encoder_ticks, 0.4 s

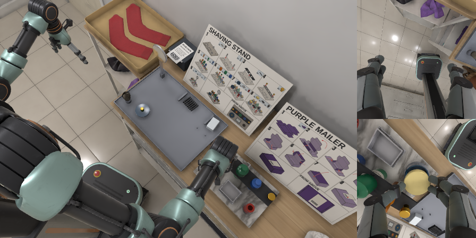R joints -10 45 81 47 -74 -123, 352 -520 95, 0 0 -100, -45 89 0, 45, tips 0 -31 145, 12 32 147, -12 31 147. L joints 14 -1 92 -1 -106 90, 491 230 189, 0 0 -100, 0 -100 0, 126, tips 0 75 145, 12 -74 147, -12 -74 147. Torso joints 918. Base. Camera 100 -508 1032, 36 20 -91, 47 -88 0
1929,2562,2975,2579,1209,648,45,0,-31,145,12,32,147,-12,31,147,2211,2035,3095,2035,839,3072,126,0,75,145,12,-74,147,-12,-74,147,918,0,0,2048

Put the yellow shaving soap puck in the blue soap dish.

1961,2526,2918,2552,1214,612,30,0,-4,135,12,10,141,-12,9,141,2210,2035,3095,2035,839,3072,126,0,75,145,12,-74,147,-12,-74,147,918,0,0,2048
